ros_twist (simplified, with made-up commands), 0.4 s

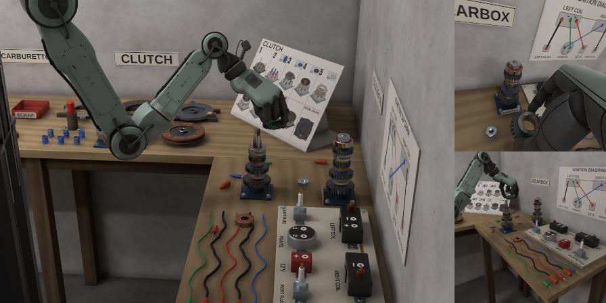R 635 88 1100, 28 20 -94, 62 -78 2, 32, tips 19 20 149, 19 89 150, 8 54 76, -13 52 67. Base. Camera 312 -1552 1786, 11 90 -42, 99 -12 -1

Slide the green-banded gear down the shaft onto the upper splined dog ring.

twist: {linear: {x: -0.101, y: -0.032, z: 0.007}, angular: {x: 0.00, y: 0.00, z: 0.00}}
gripper: {position: 0.017}
thumb: {thumb_x: 0.000, thumb_y: 0.000, thumb_z: 0.000}
index: {index_x: 0.000, index_y: 0.000, index_z: 0.000}
middle: {middle_x: 0.000, middle_y: 0.000, middle_z: 0.000}
ring: {ring_x: 0.000, ring_y: 0.000, ring_z: 0.000}
cmd_vel: {linear: {x: 0.000, y: 0.000}, angular: {z: 0.000}}
